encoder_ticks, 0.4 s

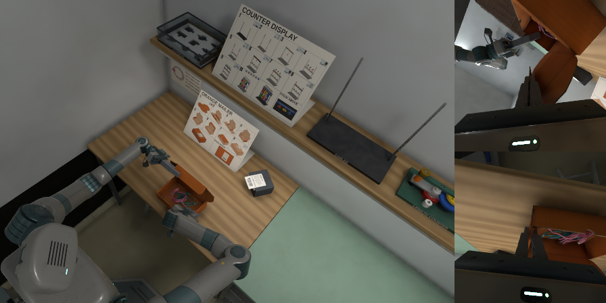R joints 73 16 -108 109 30 -83 105, 606 -6 860, 59 0 -81, 0 100 0, 9. L joints 35 26 -17 61 121 -89 -44, 660 169 985, 0 -100 0, 72 0 -70, 2. Torso joints 792. Base. Camera 145 -397 2308, 49 30 -82, 64 -76 11
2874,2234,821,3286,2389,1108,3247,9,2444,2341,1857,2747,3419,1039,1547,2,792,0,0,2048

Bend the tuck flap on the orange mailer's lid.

2875,2234,820,3288,2390,1108,3245,6,2449,2336,1859,2732,3411,1038,1427,4,791,0,0,2048
